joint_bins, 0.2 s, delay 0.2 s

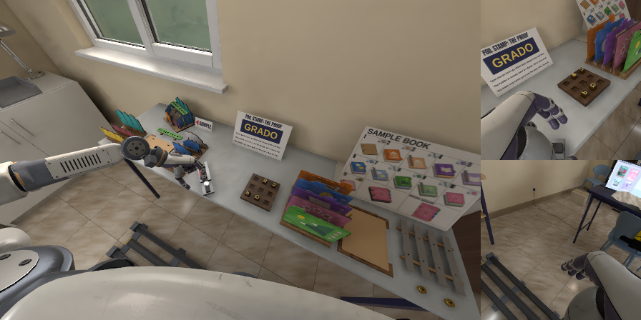R joints 13 133 -96 117 -105 44 10, -47 -681 955, 1 -38 -92, -100 -2 0, 96, tips 15 -12 123, 21 106 124, 4 106 125, -13 107 122, -28 104 102. L joints 53 78 -73 115 109 -42 -12, 414 233 917, -29 -33 -90, -76 65 0, 45, tips 15 -17 124, 24 -77 126, 6 -77 125, -10 -41 65, -21 -40 59. Torso joints 720. Base. Head 10 50. Camera 126 13 1427, 63 11 -77, 17 -99 0

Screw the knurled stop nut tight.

done
